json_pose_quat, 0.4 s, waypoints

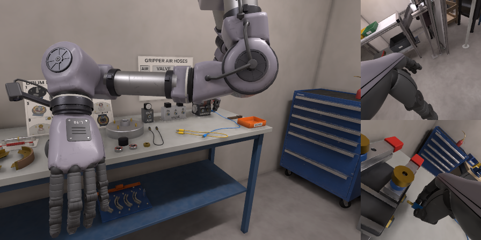R -66 -698 914, 0 0 -100, -86 -50 0, 8, tips 14 33 124, 21 56 126, 5 56 125, -12 43 56, -28 40 50. L 285 451 1049, 21 0 -98, 58 -80 13, 96, tips 15 12 123, 26 -105 124, 5 -106 125, -16 -106 122, -40 -102 103. Base. Camera 79 724 1281, 5 -95 -30, -100 -6 3
{"right": {"position": [-0.066, -0.698, 0.914], "rotation": [0.000, 0.867, -0.498, 0.002], "gripper": 0.008, "thumb": [0.014, 0.033, 0.124], "index": [0.021, 0.056, 0.126], "middle": [0.005, 0.056, 0.125], "ring": [-0.012, 0.043, 0.056], "little": [-0.028, 0.040, 0.050]}, "left": {"position": [0.285, 0.451, 1.049], "rotation": [0.035, 0.944, 0.312, 0.100], "gripper": 0.096, "thumb": [0.015, 0.012, 0.123], "index": [0.026, -0.105, 0.124], "middle": [0.005, -0.106, 0.125], "ring": [-0.016, -0.106, 0.122], "little": [-0.040, -0.102, 0.103]}, "base": [0.000, 0.000, 0.000]}

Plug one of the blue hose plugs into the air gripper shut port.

{"right": {"position": [-0.059, -0.705, 0.914], "rotation": [0.002, 0.872, -0.490, 0.002], "gripper": 0.000, "thumb": [0.018, 0.060, 0.114], "index": [0.020, 0.043, 0.119], "middle": [0.005, 0.044, 0.119], "little": [-0.027, 0.039, 0.051]}}
